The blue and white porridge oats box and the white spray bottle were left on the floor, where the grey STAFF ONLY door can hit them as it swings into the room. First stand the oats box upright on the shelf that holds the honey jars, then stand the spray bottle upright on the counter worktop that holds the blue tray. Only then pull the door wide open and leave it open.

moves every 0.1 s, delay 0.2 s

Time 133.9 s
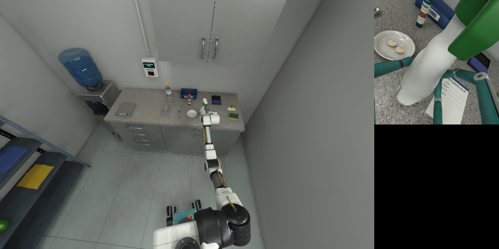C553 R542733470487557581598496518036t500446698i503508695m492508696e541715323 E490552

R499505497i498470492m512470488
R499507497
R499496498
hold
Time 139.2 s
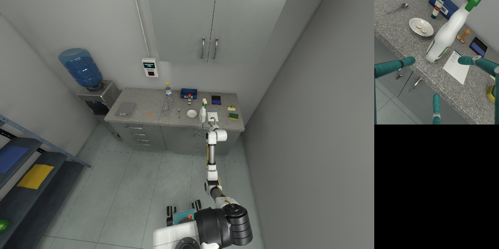C553 R547729427485556581598496520090t500449699i544526699m455526700e542740297 E490552

R476502438499492502500t500501500i499499500m501499500
R475503440500492502500t500506499i493496499m507496499e497516456
R475503445500492502500t500499501i503502501m498501501
R478503451500493501500m499501500
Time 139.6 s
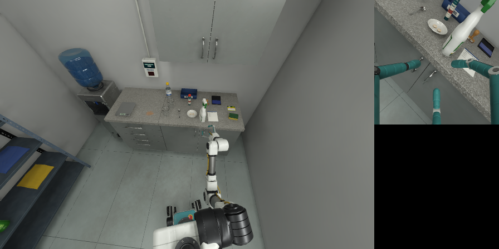C553 R540729405478556580596498528070t500458699i535520699m464520699e539748280 E490552

R481502460500494501500
R484502468500495501500
R490501479
hold
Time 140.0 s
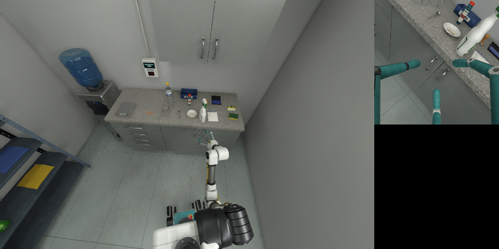C553 R534730392472556578594499534072t500458700i537521700m463521699e538751269 E490552

hold
hold
hold
B500500498
B499499494
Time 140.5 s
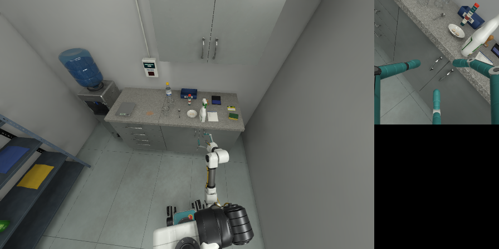C553 R533731389471555578594499535072t500458700i537521700m463521699e538751266 E490552

B498498487
B496497479
B495496472
B494495465
